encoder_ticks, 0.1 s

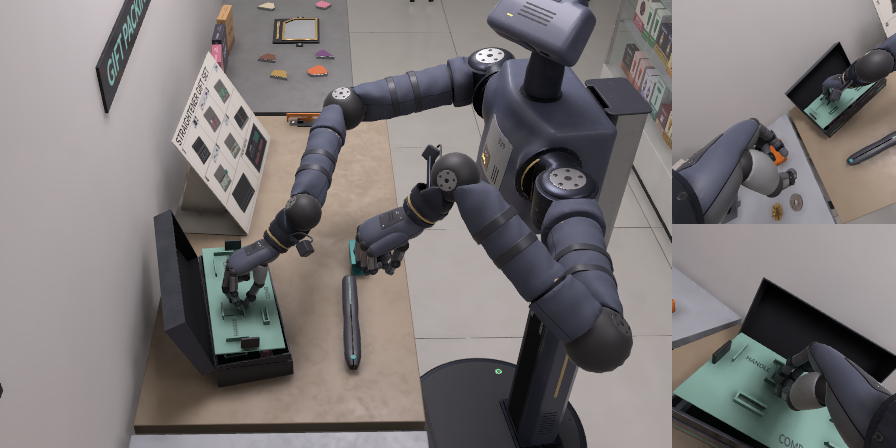R joints 80 4 -97 73 -144 55 -94, 649 122 976, 16 22 -96, 97 11 19, 0, tips 15 42 124, 23 55 125, 4 53 125, -10 43 56, -22 42 51. L joints 86 80 -49 128 87 -92 41, 419 320 1226, 0 0 -100, -100 9 0, 10, tips 15 -29 124, 15 -65 125, 6 -43 74, -10 -40 66, -21 -40 60. Torso joints 755. Base. Camera 624 1247 2112, -11 -76 -64, -99 14 1
2961,2093,947,2877,412,2669,975,0,15,42,124,23,55,125,4,53,125,-10,43,56,-22,42,51,3031,2960,1486,3499,3042,1000,2515,10,15,-29,124,15,-65,125,6,-43,74,-10,-40,66,-21,-40,60,755,0,0,2048

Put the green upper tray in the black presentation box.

2956,2095,939,2888,376,2667,993,0,15,64,114,21,45,121,5,42,118,-10,43,56,-21,42,51,3031,2960,1486,3499,3042,1000,2514,10,16,-30,124,15,-64,125,6,-44,74,-10,-40,66,-22,-40,59,755,0,0,2048
